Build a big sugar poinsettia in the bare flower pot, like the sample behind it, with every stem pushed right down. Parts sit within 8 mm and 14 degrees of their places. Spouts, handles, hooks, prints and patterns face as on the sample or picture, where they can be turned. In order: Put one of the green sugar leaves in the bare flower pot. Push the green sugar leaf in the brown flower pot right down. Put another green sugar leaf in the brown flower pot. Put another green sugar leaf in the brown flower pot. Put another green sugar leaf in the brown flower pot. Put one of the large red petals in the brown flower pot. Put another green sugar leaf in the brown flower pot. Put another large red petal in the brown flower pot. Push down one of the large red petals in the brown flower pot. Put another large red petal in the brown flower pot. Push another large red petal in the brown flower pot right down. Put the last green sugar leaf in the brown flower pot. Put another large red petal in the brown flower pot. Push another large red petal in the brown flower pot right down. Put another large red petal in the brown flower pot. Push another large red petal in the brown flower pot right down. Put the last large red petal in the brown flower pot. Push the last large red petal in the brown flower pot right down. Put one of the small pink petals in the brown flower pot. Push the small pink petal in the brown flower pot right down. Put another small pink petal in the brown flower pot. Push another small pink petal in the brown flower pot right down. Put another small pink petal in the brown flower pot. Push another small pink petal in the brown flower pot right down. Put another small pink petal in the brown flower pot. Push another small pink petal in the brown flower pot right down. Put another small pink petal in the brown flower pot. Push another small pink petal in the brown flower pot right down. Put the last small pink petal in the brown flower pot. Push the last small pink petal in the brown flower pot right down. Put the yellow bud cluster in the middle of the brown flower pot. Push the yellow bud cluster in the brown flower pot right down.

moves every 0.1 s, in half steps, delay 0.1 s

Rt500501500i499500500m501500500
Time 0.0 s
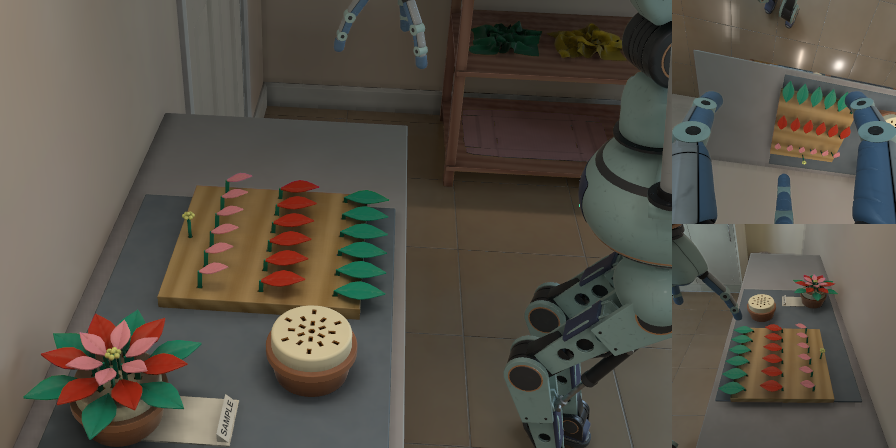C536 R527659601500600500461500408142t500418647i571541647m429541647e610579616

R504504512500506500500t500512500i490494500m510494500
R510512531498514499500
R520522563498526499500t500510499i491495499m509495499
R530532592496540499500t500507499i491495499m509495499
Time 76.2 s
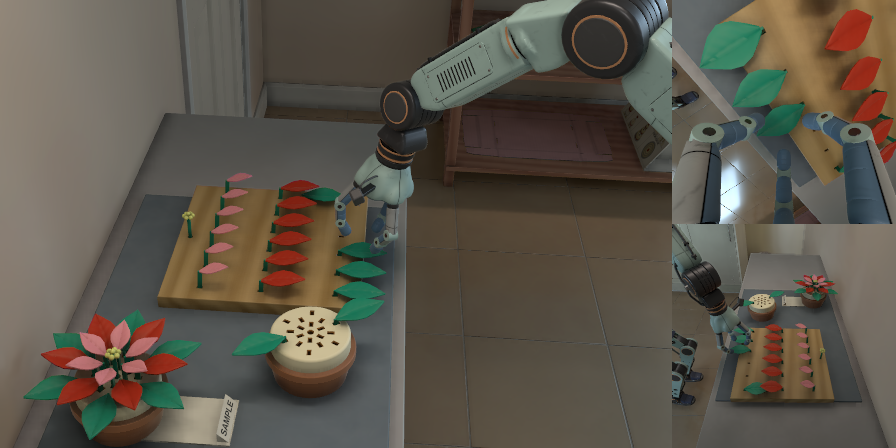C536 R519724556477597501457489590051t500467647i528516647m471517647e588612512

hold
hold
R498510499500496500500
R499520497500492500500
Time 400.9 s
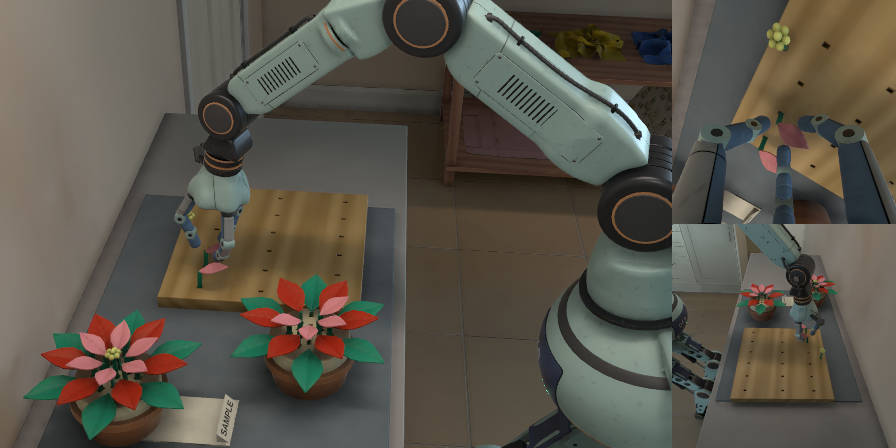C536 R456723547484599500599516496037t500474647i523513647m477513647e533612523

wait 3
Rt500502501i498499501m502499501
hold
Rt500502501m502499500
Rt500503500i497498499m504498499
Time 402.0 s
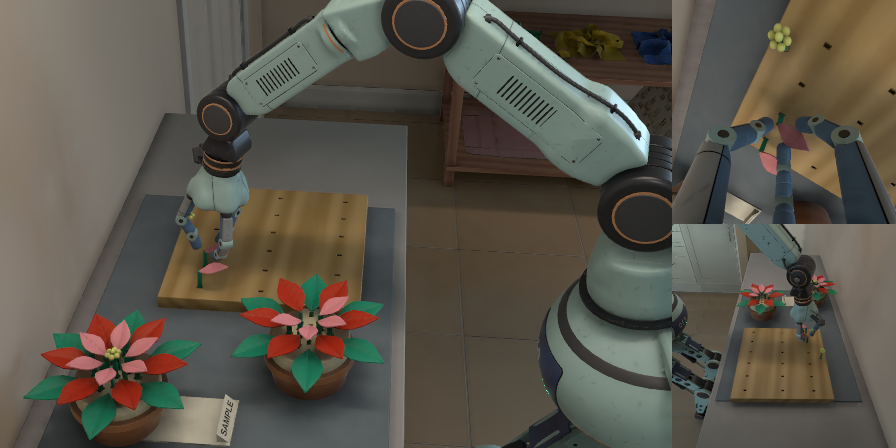C536 R456724547484599500599516496029t500478648i520511647m480511647e533612523

Rt500503500i497499499
Rt500503500i496500499
Ri496501499m504500499
Rt500503500
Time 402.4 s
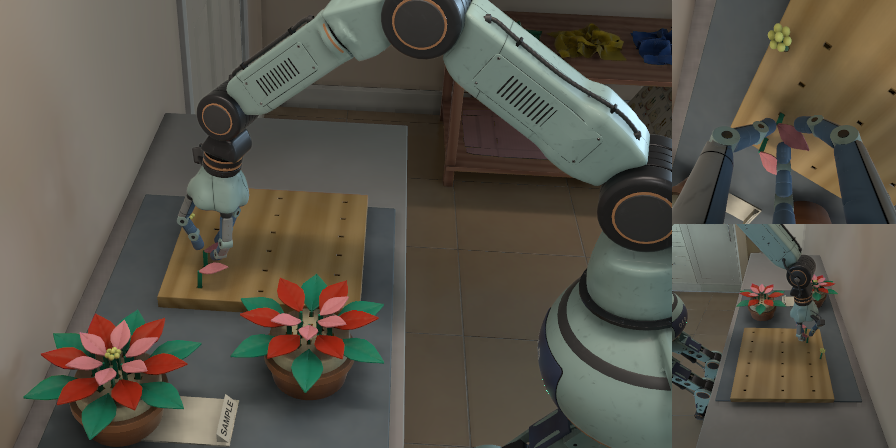C536 R456724547484599500599516496026t500481648i520510647m481510647e533612523

hold
hold
hold
R500498500
R500496500
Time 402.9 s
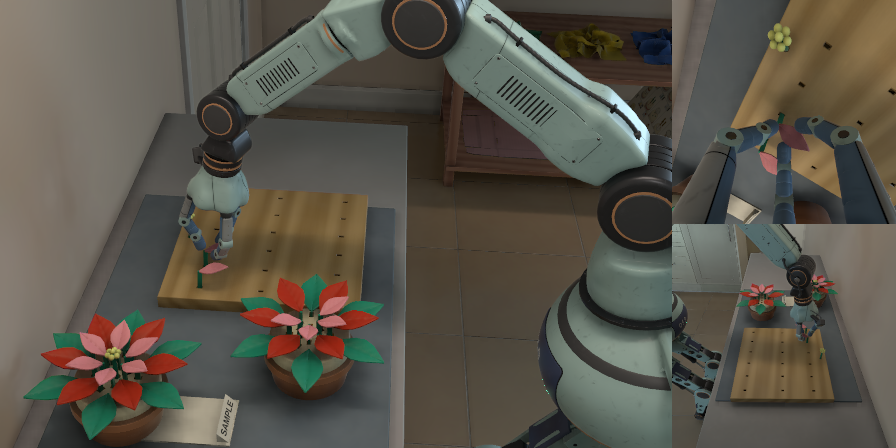C536 R456724547484599500599516496024t500484648i519512647m482511647e533612523

R499494502
R499492502
R500492500
R500492500
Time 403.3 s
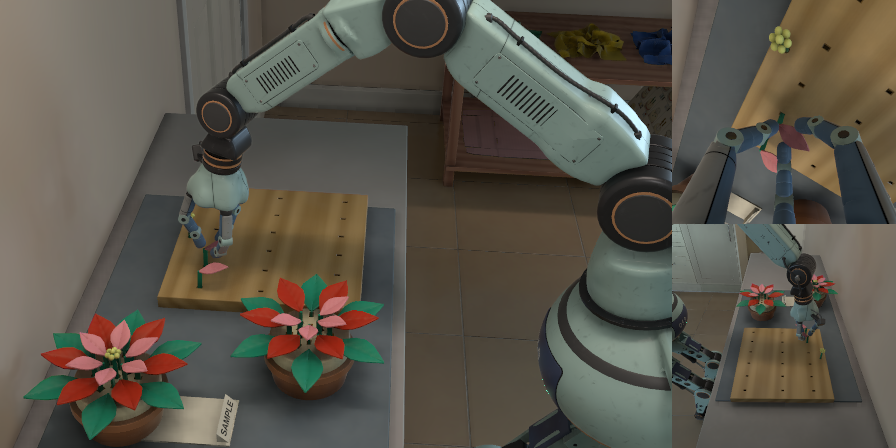C536 R456722547484599500599516496024t500484648i519512647m482511647e533612523

R500492500
R500494500
hold
hold
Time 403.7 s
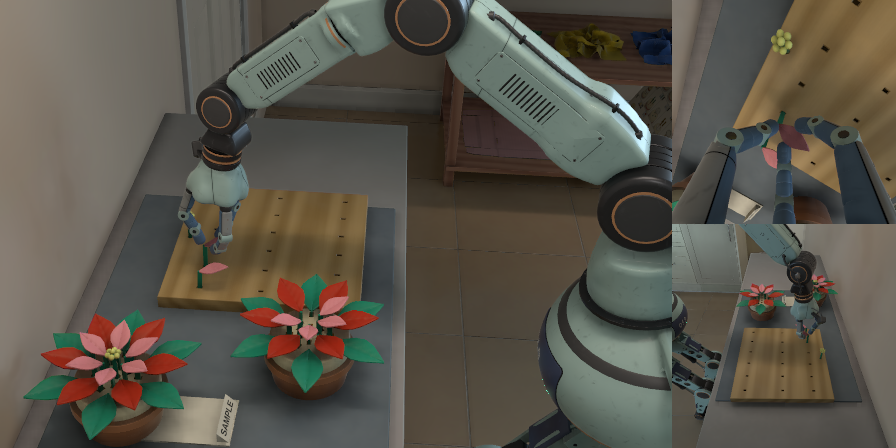C536 R456721547484599500599516496024t500484648i519512647m482511647e533611523

R500498500
R500496500
R500492500
R500488500
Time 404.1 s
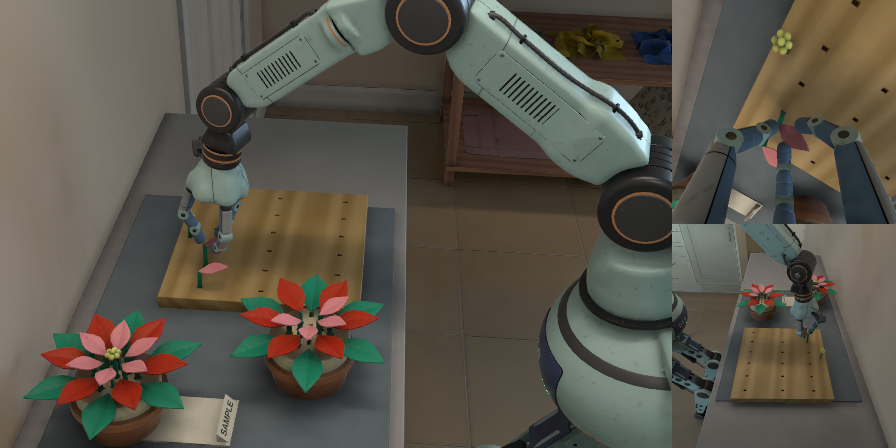C536 R456720547484599500599516496024t500484648i519512647m482511647e534611523

R500484500
R501480498500498500500
R504462495500494500500
R510442489500488500500
